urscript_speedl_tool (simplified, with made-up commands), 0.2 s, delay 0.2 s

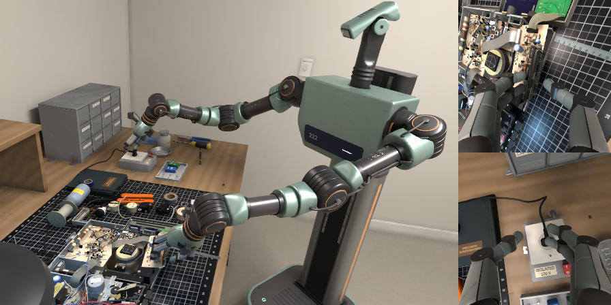R -354 578 1215, -51 85 9, 27 6 96, 36, tips 0 -28 145, 12 27 146, -12 24 145. L -104 622 655, -46 85 27, 88 42 19, 28, tips 0 23 145, 12 -22 146, -12 -22 146. Camera 668, 4 42 91, 99 -10 0

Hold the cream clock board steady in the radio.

right: speedl(in_tool([0.037, -0.008, -0.046, 0.00, 0.00, 0.00]), a=5)
right: rq_move(169)
right: set_thumb([0.000, 0.000, 0.000])
right: set_index([0.000, 0.000, 0.000])
right: set_middle([0.000, 0.000, 0.000])
left: speedl(in_tool([-0.002, -0.004, 0.007, 0.00, 0.00, 0.00]), a=5)
left: rq_move(225)
left: set_thumb([0.000, -0.014, 0.000])
left: set_index([0.000, 0.012, 0.000])
left: set_middle([0.000, 0.012, 0.000])
